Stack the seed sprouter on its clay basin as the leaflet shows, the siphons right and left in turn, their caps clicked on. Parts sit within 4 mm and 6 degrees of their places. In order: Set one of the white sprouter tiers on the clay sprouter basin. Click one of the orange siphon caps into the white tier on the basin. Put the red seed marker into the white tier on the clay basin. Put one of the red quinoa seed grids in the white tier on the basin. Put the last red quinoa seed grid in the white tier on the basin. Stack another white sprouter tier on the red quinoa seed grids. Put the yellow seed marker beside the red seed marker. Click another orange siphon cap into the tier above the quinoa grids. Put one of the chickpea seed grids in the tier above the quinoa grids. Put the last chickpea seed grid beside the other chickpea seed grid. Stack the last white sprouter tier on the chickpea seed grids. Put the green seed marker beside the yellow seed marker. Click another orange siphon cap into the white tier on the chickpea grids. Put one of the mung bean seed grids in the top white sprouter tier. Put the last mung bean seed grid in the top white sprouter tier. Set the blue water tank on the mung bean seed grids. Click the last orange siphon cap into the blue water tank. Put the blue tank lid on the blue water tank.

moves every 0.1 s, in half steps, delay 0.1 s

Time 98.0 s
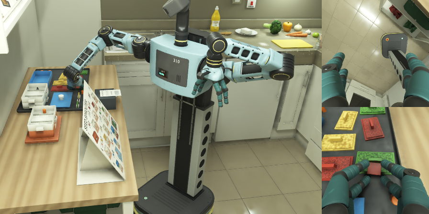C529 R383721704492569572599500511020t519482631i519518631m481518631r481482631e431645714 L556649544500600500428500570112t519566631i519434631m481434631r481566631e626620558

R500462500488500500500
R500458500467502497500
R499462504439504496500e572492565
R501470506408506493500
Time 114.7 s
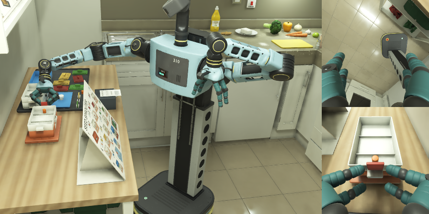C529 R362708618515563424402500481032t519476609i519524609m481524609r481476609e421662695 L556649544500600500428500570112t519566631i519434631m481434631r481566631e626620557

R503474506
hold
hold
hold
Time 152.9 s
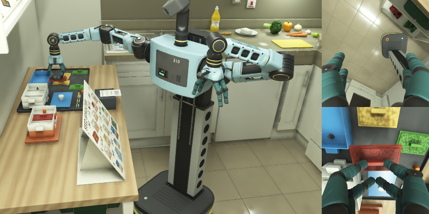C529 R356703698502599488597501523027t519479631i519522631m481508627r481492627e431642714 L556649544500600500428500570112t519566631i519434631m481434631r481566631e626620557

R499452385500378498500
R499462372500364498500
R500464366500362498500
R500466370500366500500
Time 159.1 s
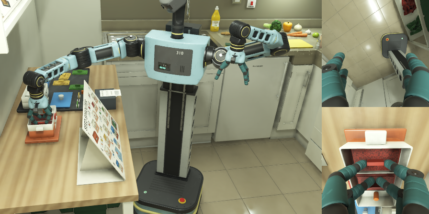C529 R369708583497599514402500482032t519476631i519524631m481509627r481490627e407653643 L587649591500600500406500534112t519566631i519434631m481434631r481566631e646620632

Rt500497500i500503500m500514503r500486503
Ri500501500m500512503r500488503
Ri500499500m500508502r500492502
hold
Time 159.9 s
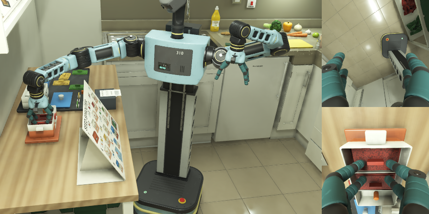C529 R369707583497599514402500482039t519472631i519527631m481527631r481474631e407652644 L587649591500600500406500534112t519566631i519434631m481434631r481566631e646620632

R500418508t500494500i500506500m500507500r500493500
R487422534498502499500t500482500i500518500m500519500r500481500
R473440565496502499500t500472500i500529500m500529500r500471500
R454470604494502498500t500470500i500533499m500533499r500468499
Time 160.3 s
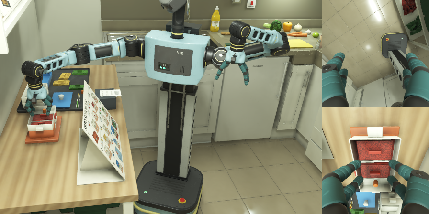C529 R368695585497599513402500482060t519461631i519537632m481537632r481463631e406649645 L587649591500600500406500534112t519566631i519434631m481434631r481566631e646620632

R439494631492502498500t500477498i500528497m500528497r500472497
R432510650492502498500t500485497
R429516655492502498500
R430516658492502498500
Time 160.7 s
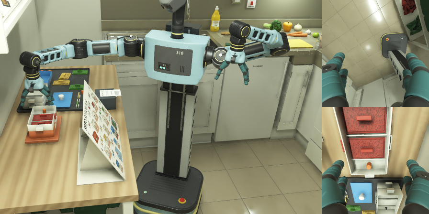C529 R359694605498600509401500483111t519432629i519568630m481568630r481432629e401648662 L587649591500600500406500534112t519566631i519434631m481434631r481566631e646620632

R431516656492502498500
R433516656492502498500
R430516658492502498500
R431516654492502498500
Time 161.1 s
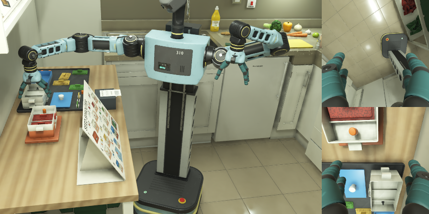C529 R348697628499600504401500484111t519430629i519570629m481570629r481430629e400646680 L587649591500600500406500534112t519566631i519434631m481434631r481566631e646620632

R435516646492502500500
R446512622494502500500
R462508591
R477504556
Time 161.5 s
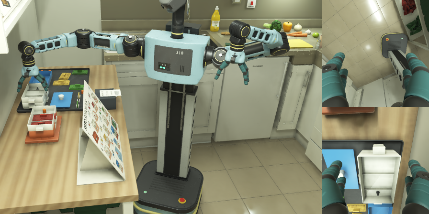C529 R338700650500600500401500485111t519430629i519570629m481570629r481430629e402643691 L587649591500600500406500534112t519566631i519434631m481434631r481566631e646620632

hold
hold
hold
hold
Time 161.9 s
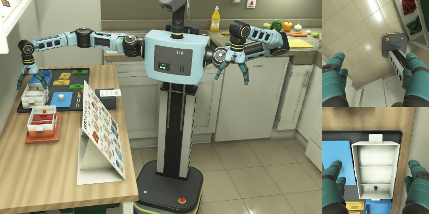C529 R335701654500600500401500485111t519430629i519570629m481570629r481430629e402642692 L587649591500600500406500534112t519566631i519434631m481434631r481566631e646620632

hold
R502512501500502500500
R502526501
R502536501
R502538501
R502538501
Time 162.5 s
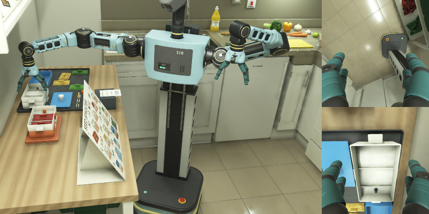C529 R335704654500600500401500486111t519430629i519570629m481570629r481430629e402642692 L587649591500600500406500534112t519566631i519434631m481434631r481566631e646620632

R502536501
R502534501
R502530501
hold
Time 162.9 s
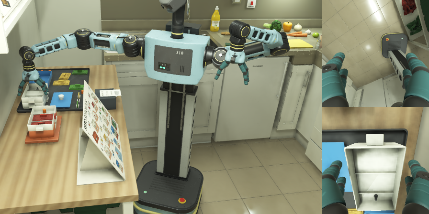C529 R335710654500600500401500486111t519430629i519570629m481570629r481430629e402643691 L587649591500600500406500534112t519566631i519434631m481434631r481566631e646620632

R501510502
hold
Rt500505502i500493502m500494502r500505502
Rt500503501i500497501m500498501r500502501
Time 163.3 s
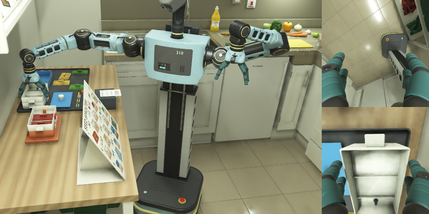C529 R335713654500600500401500486111t519430629i519570629m481570629r481430629e402644690 L587649591500600500406500534112t519566631i519434631m481434631r481566631e646620632

Rt500503502i500492503m500493503r500507503
Rt500507501i500493501m500493501r500508501
Rt500507501
Rt500502501i500498501m500498501r500502501
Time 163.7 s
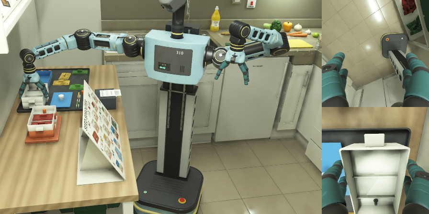C529 R335713654500600500401500486111t519435631i519564631m481564631r481435631e402644690 L587649591500600500406500534112t519566631i519434631m481434631r481566631e646620632

Rt500504502i500491503m500492503r500508503
Rt500508504i500484505m500485505r500514505
Rt500511503i500482504m500482504r500517504
Rm500483504r500517504
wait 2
R504478501
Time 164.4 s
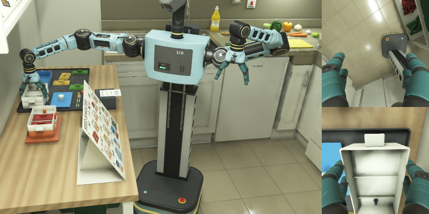C529 R335713654500600500401500486108t519437631i519562632m481562632r481437631e402644690 L587649591500600500406500534112t519566631i519434631m481434631r481566631e646620632

R505458497500504500500
R513440481500530500500
R523434460500562500500
R537436437500596500500
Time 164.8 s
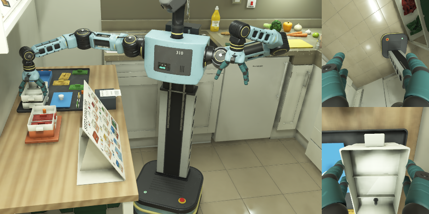C529 R336708654500600500401500489108t519437631i519562632m481562632r481437631e402643691 L587649591500600500406500534112t519566631i519434631m481434631r481566631e646620632

R545440423500620500500
R550446412500634500500
R553454408500640500500
R553464408500644500500
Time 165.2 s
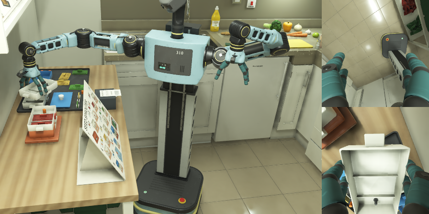C529 R341699643500600500410500544108t519437631i519562632m481562632r481437631e402642690 L587649591500600500406500534112t519566631i519434631m481434631r481566631e646620632

R552472410500644500500
R552478410500644500500
R553482408498644499500
R553484408498644499500
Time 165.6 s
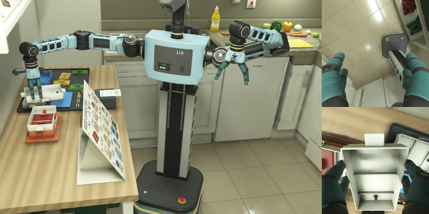C529 R349694629500600500466500594107t519438631i519561632m481561632r481438632e401644685 L587649591500600500406500534112t519566631i519434631m481434631r481566631e646620632

R553484408500644500500e493510447
R552486410500644500500e494506443
R550486412500644500500
R550486412500642500500
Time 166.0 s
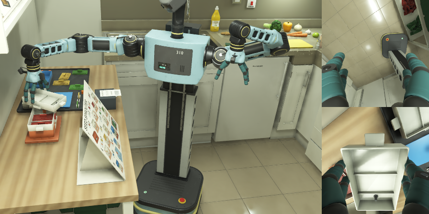C529 R357692614500600500542500591107t519438631i519561632m481561632r481438632e400646677 L587649591500600500406500534112t519566631i519434631m481434631r481566631e646620632

R549488414500636500500
R542490426498614499500
R533492445498586499500
R521494466498554499500
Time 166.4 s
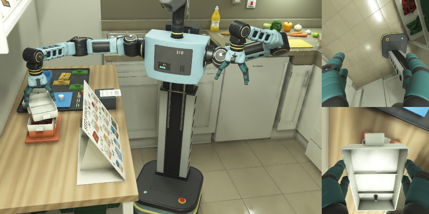C529 R364691601500600501592500540107t519438631i519561632m481561632r481438632e400647667 L587649591500600500406500534112t519566631i519434631m481434631r481566631e646620632

hold
hold
hold
hold
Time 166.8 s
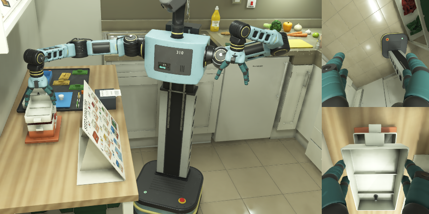C529 R366691596500600500598500517107t519438631i519561632m481561632r481438632e400648664 L587649591500600500406500534112t519566631i519434631m481434631r481566631e646620632

hold
R500502516496498499500t500511503i500480504m500481504r500519504
R496508530494498500500t500516504i500472504m500474504r500526504
R496514538492500500500t500517504i500471504m500473504r500527504
R495520536492500500500r500528504
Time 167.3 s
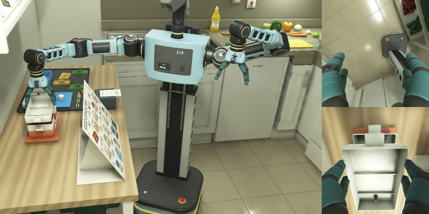C529 R366691598500600499598500518106t519438632i519561632m481561632r481438632e400648666 L587649591500600500406500534112t519566631i519434631m481434631r481566631e646620632

R497524526
R498524514496500499500
R500516506
hold
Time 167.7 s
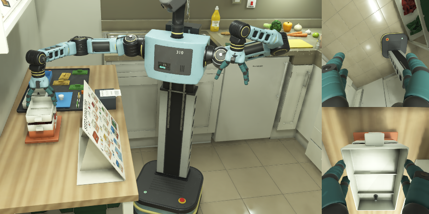C529 R365695602500600495598501518106t519438632i519560632m481561632r481439632e400647672 L587649591500600500406500534112t519566631i519434631m481434631r481566631e646620632

R503502503
hold
hold
hold
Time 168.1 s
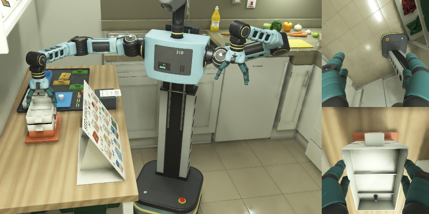C529 R365696602500600495598500518106t519438632i519560632m481561632r481439632e400648673 L587649591500600500406500534112t519566631i519434631m481434631r481566631e646620632

hold
R501504502
R501510502
R501512502
R502512501
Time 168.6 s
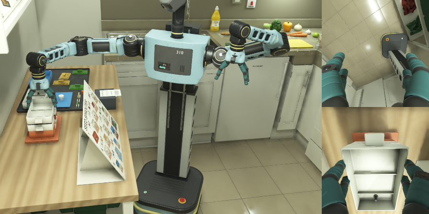C529 R365697602500600495598500518106t519438632i519560632m481561632r481439632e400648673 L587649591500600500406500534112t519566631i519434631m481434631r481566631e646620632

R502508501
R502506501
hold
R501502502
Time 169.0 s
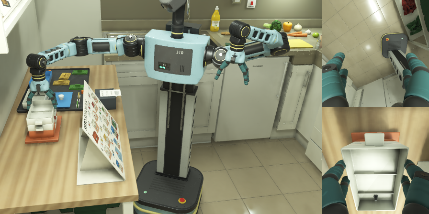C529 R365699602500600495598500518106t519438632i519560632m481561632r481439632e400648673 L587649591500600500406500534112t519566631i519434631m481434631r481566631e646620632

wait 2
Rt500513503i500479504m500480504r500521504
Rt500504501i500493502m500493502r500507502
Rt500499500i500501500m500501500r500499500
Rt500497500i500503500m500503500r500497500
Rt500495499i500504499m500505499r500495499
Rt500495498i500506498m500506498r500495498
Rr500496498
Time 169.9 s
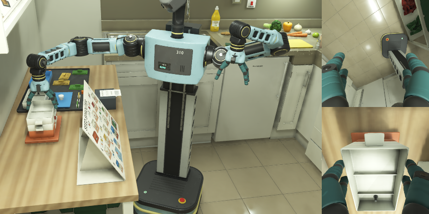C529 R365699602500600495598500518111t519434631i519564631m481565632r481435631e400648673 L587649591500600500406500534112t519566631i519434631m481434631r481566631e646620632

Rm500503498
hold
hold
hold
hold
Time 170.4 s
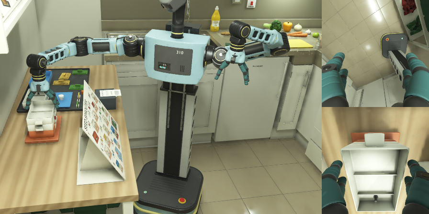C529 R365699602500600495598500518111t519430629i519569630m481569629r481431629e400648673 L587649591500600500406500534112t519566631i519434631m481434631r481566631e646620632

R502480501
R503460503500502500500
R513440514500512500500
R529434530502530501500t500506502i500494502m500494502r500506502
R559452561502562499500t500512502i500488502m500488502r500512502
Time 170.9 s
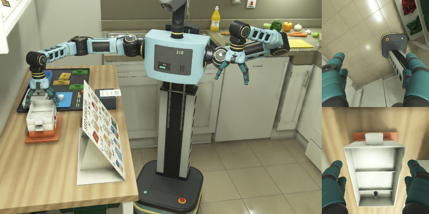C529 R366695602500600495599500516111t519430629i519569630m481569629r481431629e400647674 L587649591500600500406500534112t519566631i519434631m481434631r481566631e646620632

R588480591504592499500i500489501
R606514610505612497500t500513500i500488500m500487500r500513500
R613542616505618495500t500511500i500489500m500489500r500511500e534456624
R604576608506610493500t500511500i500489500m500489500r500511500e538462609
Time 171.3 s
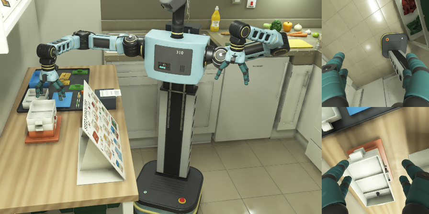C529 R376690613497600496597502477096t519444631i519557631m481557631r481443631e401642688 L587649591500600500406500534112t519566631i519434631m481434631r481566631e646620632

R591598594504596493500t500512500i500489500m500488500r500511500e536468584
R572596572504574493500t500512500i500489500m500488500r500511500e528474559
R552578553502552494500t500511500i500489500m500489500r500511500e520484536
R533548533501530496500t500512500i500489500m500488500r500511500
